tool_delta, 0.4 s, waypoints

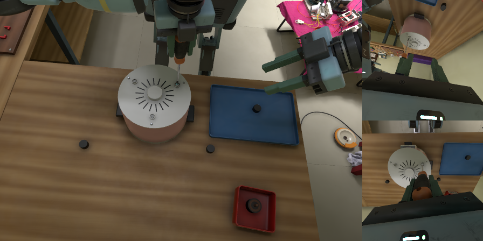R 29 438 369, 1 100 0, 99 -1 16, 33. L 217 406 279, -71 71 3, -6 -1 -100, 46. Base. Camera 730, 6 92 40, 100 -7 0

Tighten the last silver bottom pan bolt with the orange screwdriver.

R500501503500500427467 L500500500500500500500 B500500500
